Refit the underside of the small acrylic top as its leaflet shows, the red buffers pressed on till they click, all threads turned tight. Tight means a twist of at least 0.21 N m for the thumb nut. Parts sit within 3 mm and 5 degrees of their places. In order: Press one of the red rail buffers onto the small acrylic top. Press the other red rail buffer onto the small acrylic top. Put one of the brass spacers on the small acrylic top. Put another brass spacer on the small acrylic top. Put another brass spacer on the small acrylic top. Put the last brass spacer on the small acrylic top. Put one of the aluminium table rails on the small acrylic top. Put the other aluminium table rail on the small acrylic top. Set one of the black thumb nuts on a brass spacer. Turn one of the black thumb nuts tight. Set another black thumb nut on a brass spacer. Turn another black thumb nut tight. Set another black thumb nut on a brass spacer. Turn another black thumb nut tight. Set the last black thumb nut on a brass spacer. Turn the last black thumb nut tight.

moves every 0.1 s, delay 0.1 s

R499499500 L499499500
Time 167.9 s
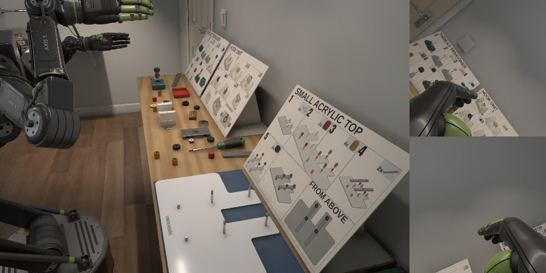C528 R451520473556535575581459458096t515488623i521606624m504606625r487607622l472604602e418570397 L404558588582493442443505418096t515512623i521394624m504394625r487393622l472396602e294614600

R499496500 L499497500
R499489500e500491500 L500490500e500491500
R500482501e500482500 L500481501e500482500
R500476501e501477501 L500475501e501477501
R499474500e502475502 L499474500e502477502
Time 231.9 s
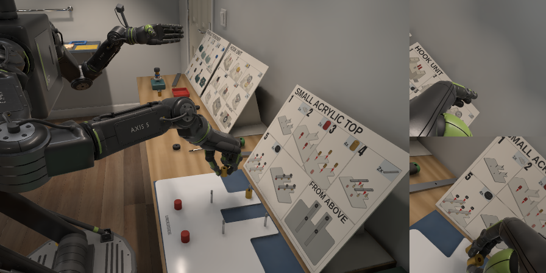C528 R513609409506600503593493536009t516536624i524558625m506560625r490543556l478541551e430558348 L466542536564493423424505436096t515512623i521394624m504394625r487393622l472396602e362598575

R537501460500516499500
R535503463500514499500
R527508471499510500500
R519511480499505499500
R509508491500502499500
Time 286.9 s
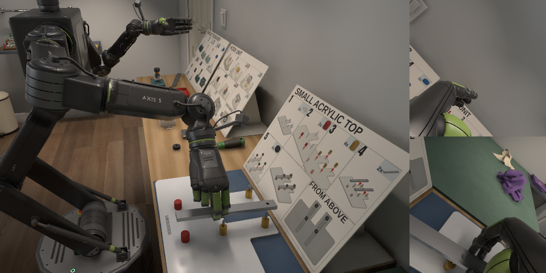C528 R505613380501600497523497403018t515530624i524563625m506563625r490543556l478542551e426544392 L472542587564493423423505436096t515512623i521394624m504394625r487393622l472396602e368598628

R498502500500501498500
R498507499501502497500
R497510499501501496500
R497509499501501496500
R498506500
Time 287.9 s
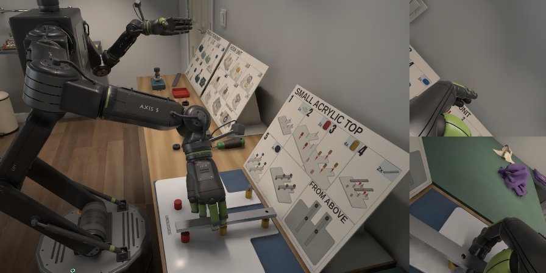C528 R504620379506600498521497402018t515530624i524563625m506563625r490543556l478542551e425545392 L472542587564493423423505436096t515512623i521394624m504394625r487393622l472396602e368598628

hold
R499498501
hold
hold
R499502501
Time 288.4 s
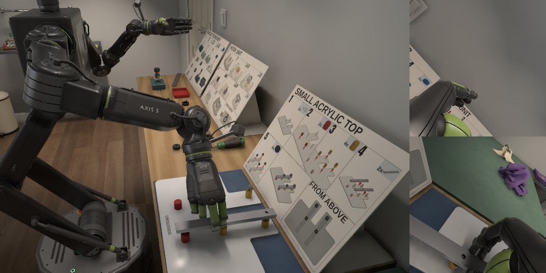C528 R504620379506600498521497402018t515530624i524563625m506563625r490543556l478542551e425546392 L472542587564493423423505436096t515512623i521394624m504394625r487393622l472396602e368598628

R499505501e504499501
R499506501e505498501
R499505501
Rt504527489i497486494m499488495
hold
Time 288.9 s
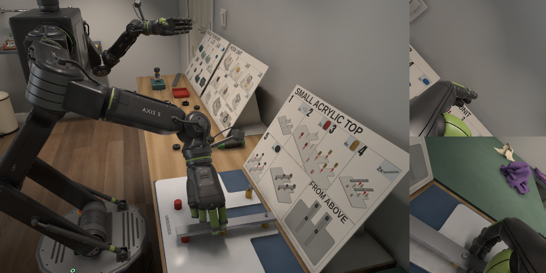C528 R504624379506600498521497402018t515530624i524563625m506563625r490543556l478542551e427545393 L472542587564493423423505436096t515512623i521394624m504394625r487393622l472396602e368598627

R499499500
hold
Rt503524491i498487496m500489496
Rt501511497i499494498m500495498
Rt500499500i500501500m500501500
Rt500498500i500503500m500503500
Rt500496500i500504500m500504500
Rt500494500i500506500m500506500r500499502l500499501
Ri500504500r500498506l501498505
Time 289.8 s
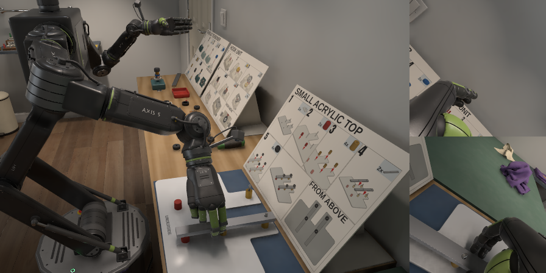C528 R504624379506600498521497402025t515526624i523567625m506567625r490543556l478542551e427545393 L472542587564493423423505436096t515512623i521394624m504394625r487393622l472396602e368598628

R499499501t500497500r500498504l500499503
Rr500497504l501499506
Rr500498504
Rl501499504
Ri500501500
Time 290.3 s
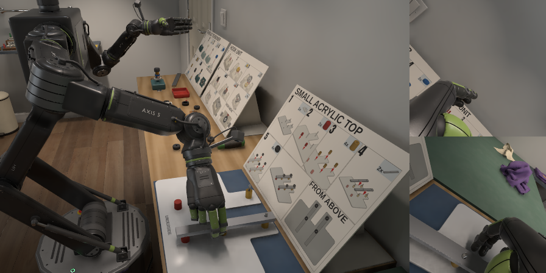C528 R504624379506600498521497402033t515522624i523570625m506571625r490539563l479540558e427545393 L472542587564493423423505436096t515512623i521394624m504394625r487393622l472396602e368598628

Rr500500502
Rl500500501
Rr500501501
Rr500501501e498504500
hold
Re497508499 Le501501499
R499498501
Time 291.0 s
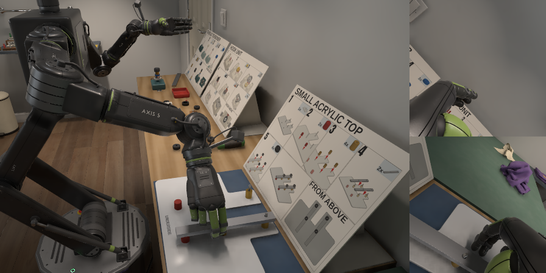C528 R504624379506600498521497402034t515522624i523571625m506571625r490540566l479539560e426546393 L472542587564493423423505436096t515512623i521394624m504394625r487393622l472396602e368598628

Re496507500
hold
R498499500e497507500
Re497508500
hold
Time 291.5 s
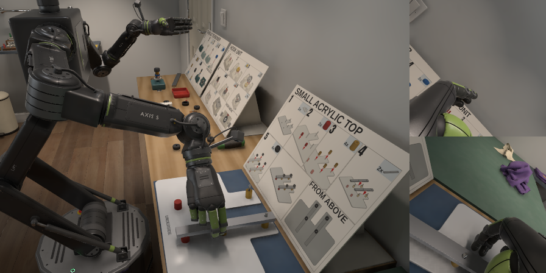C528 R504624379506600498521497402034t515522624i523571625m506571625r490540566l479539560e425550392 L472542587564493423423505436096t515512623i521394624m504394625r487393622l472396602e368598627

R499499500e498507500
Re497510500
hold
Re497507500
R499498501e496511500
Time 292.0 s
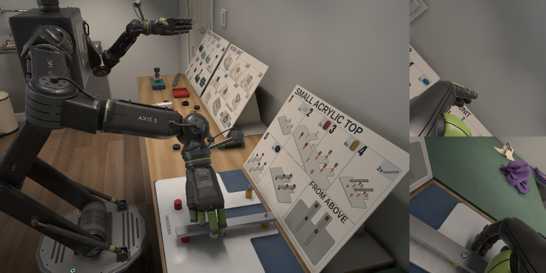C528 R504624379506600498521497402034t515522624i523571625m506571625r490540566l479539560e423554392 L472542587564493423423505436096t515512623i521394624m504394625r487393622l472396602e368598627

Re497513501
Re497511501
R499499500e496512501
Re497514502
R498499500e497516503
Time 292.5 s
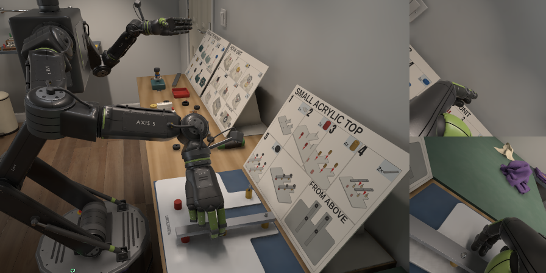C528 R504624379506600498521497402034t515522624i523571625m506571625r490540566l479539560e421560392 L472542587564493423423505436096t515512623i521394624m504394625r487393622l472396602e368598627

R498499500500501500500e497518504
Re497522506
Re496523507
R499499500t500499500i500501500m500501500e497525509
R498491500500500498500e495516505
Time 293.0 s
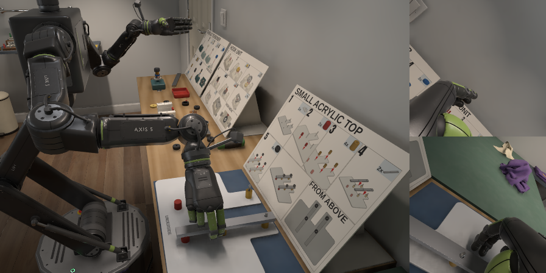C528 R504624379506600498521497402034t515522624i523571625m506571625r490540566l479539560e419570395 L472542587564493423423505436096t515512623i521394624m504394625r487393622l472396602e368598627

R498478501501500495500
R500473503502500491500
R502477506503500486500
R504481509503500483500
R506484511504499483500
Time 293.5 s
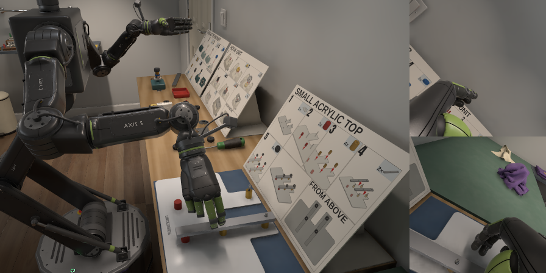C528 R505615380520598502521497402035t514522624i523572625m506572625r490540566l479539560e414572394 L472542587564493423423505436096t515512623i521394624m504394625r487393622l472396602e368598627

R508488512504499483500
R508490513504500483500e487514503
R509492514504500483500e489516505
R509494515504500483500e490519508
R509495515504500482500e491521511
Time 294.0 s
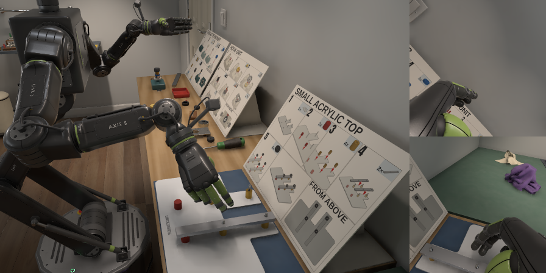C528 R511608387549586509521499402035t514522624i523572625m506572625r490540566l479539560e406579394 L471542587564493423423505436096t515512623i521394624m504394625r487393622l472396602e368598627

R510496515504500482500e492522512
R510498515504500483500
R510498515504500484500
R511498516503500485500
R511498517503500488500
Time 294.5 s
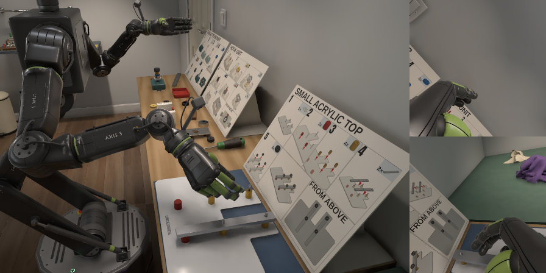C528 R518606396574565516521500402035t514522624i523572625m506572625r490540566l479539560e402591401 L471542587564493423423505436096t515512623i521394624m504394625r487393622l472396602e368598627

R508499512502500492500
R503499505
hold
hold
hold
B500502500
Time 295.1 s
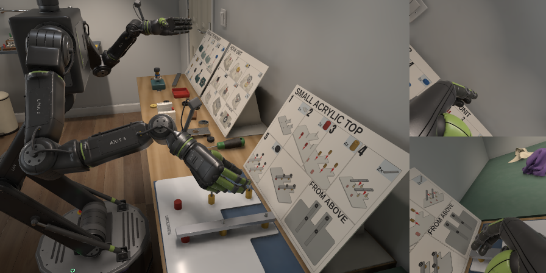C528 R522606401582555518521500402035t514522624i523572625m506572625r490540566l479539560e403596406 L471542587564493423423505436096t515512623i521394624m504394625r487393622l472396602e368598627

B499507500
R499498502 B498514500
B497522500
B497529500
B496535499
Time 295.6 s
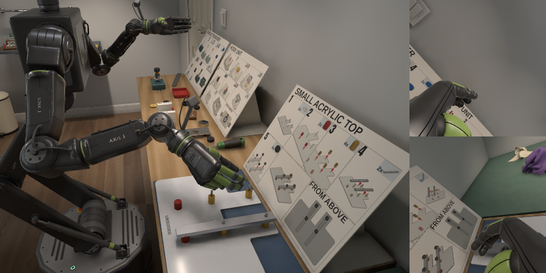C528 R520606406581555518521501402035t514522624i523572625m506572625r490540566l479539560e401596412 L470542592564494423424505436096t515512623i521394624m504394625r487393622l472396602e365598633

B495541499
B495547500
B494552500
B494556499
B493561499
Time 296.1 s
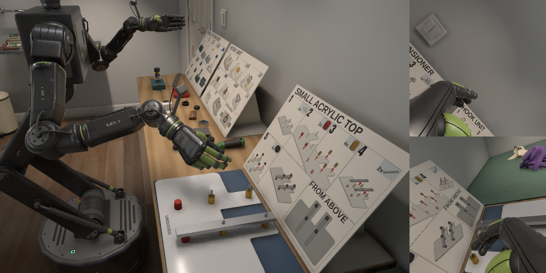C528 R511606428581555518521500402035t514522624i523572625m506572625r490540566l479539560e392597434 L461542615564493423423505436096t515512623i521394624m504394625r487393622l472396602e357598655

B493565500
B492567500
B492569499
B492570499
B492570500
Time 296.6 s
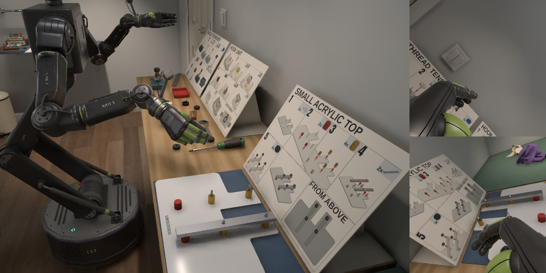C528 R498606461582555518521500402035t514522624i523572625m506572625r490540566l479539560e379596467 L449542648564493423423505436096t515512623i521394624m504394625r487393622l472396602e345598688

B492570500
B493569499
B493567499
B493564499
B493560500
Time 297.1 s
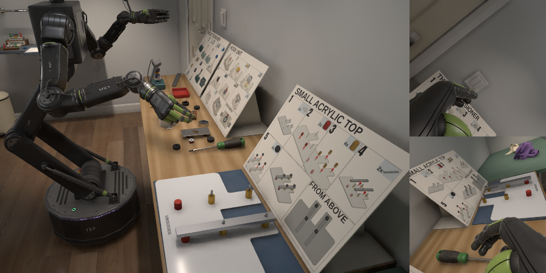C528 R485605497582555517521500402035t514522624i523572625m506572625r490540566l479539560e366596503 L436542684563493423423505436096t515512623i521394624m504394625r487393622l472396602e333598724

B493557500
B494553500
B495548499
B495542499
B496535500
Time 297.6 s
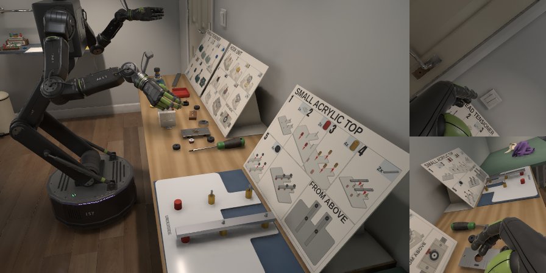C528 R474605526582555517520500402035t514522624i523572625m506572625r490540566l479539560e355596532 L425542713563493423423505436096t515512623i521394624m504394625r487393622l472396602e322598753

B497529500
B497522500
B498515500
B499508500
hold
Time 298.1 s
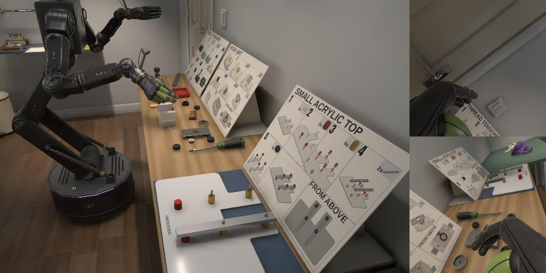C528 R468605540582555517520500402035t514522624i523572625m506572625r490540566l479539560e350596546 L420542727563493423423505436096t515512623i521394624m504394625r487393622l472396602e317598767

hold
hold
hold
hold
R498499516499498501500
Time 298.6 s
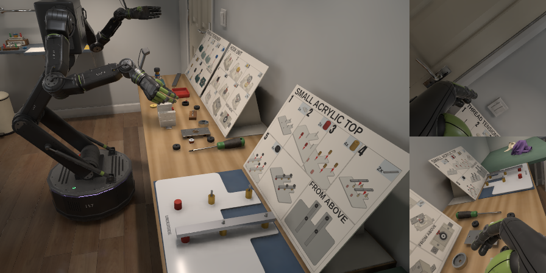C528 R468606540582555517520500402035t514522624i523572625m506572625r490540566l479539560e350596546 L420542727563493423423505436096t515512623i521394624m504394625r487393622l472396602e317598767

R498500532499496503500
R498501543499493505500e506501502
R498501549498489507500e509496498
R497501550496487509500e512494497
R497500549496486510500e515494498
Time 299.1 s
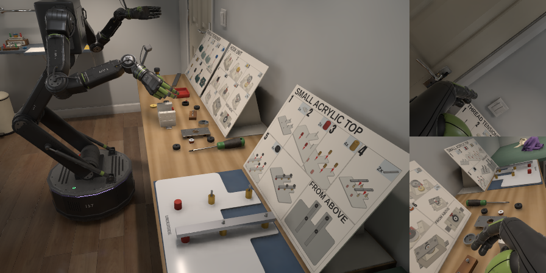C528 R467607557575561524531500405035t514522624i523572625m506572625r490540566l479539560e352597547 L420542727563493423423505436096t515512623i521394624m504394625r487393622l472396602e317598767

R498501548496485510500e518494500
R499501549495485510500e521495502
R498500548494485509500e523497506
R498500548494485509500e523499509
R498501549494485508500e525501513
